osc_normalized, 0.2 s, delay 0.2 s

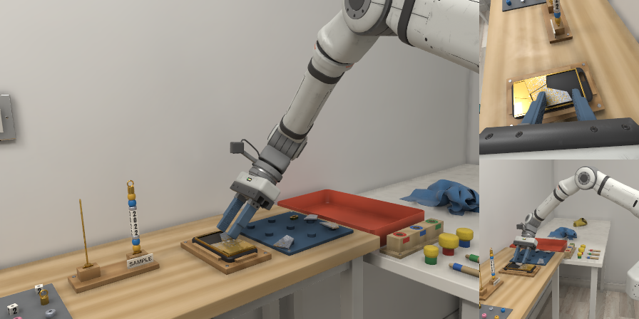R 679 241 43, -15 65 -74, 98 21 0, 43. Camera -109 401 320, 96 -23 -17, -24 -97 -5

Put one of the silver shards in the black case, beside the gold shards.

[0.000, 0.000, 0.000, 0.000, 0.000, 0.000, 0.11]
